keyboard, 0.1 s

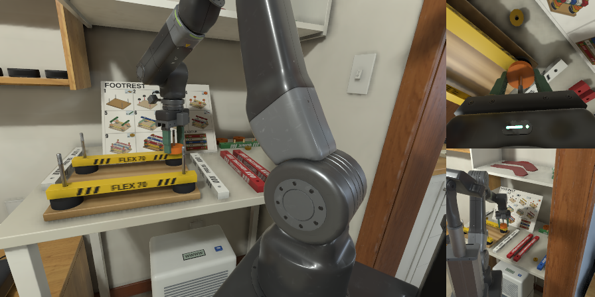R -149 210 661, 0 100 0, 42 0 91, 54. Base. Camera 286, 1 30 95, 100 -4 0

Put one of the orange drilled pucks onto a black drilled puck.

> z20
